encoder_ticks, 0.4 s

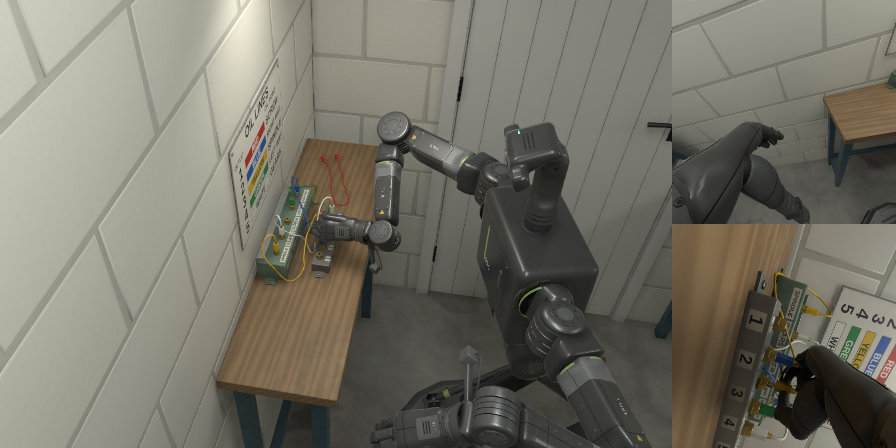R joints 95 52 -124 129 4 -106 50, 454 -348 70, 27 -89 -36, 96 25 10, 1, tips 16 35 106, 18 58 108, 6 45 62, -10 43 55, -22 42 51. L joints 99 99 -65 115 107 -77 26, 346 403 257, 0 -35 -94, -100 0 0, 96, tips 15 12 123, 21 -106 124, 4 -106 125, -13 -107 122, -28 -104 102. Torso joints 283. Base. Camera 522 955 1296, -6 -73 -69, -100 8 0
3132,2643,640,3514,2092,839,2615,1,16,35,106,18,58,108,6,45,62,-10,43,55,-22,42,51,3175,3179,1311,3357,3270,1167,2345,96,15,12,123,21,-106,124,4,-106,125,-13,-107,122,-28,-104,102,283,0,0,2048

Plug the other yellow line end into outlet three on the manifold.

3128,2644,636,3511,2088,842,2617,0,20,53,96,21,42,98,6,45,62,-10,43,56,-21,42,51,3175,3179,1312,3358,3270,1166,2346,96,15,12,123,21,-106,124,4,-106,125,-13,-107,122,-28,-104,102,282,0,0,2048
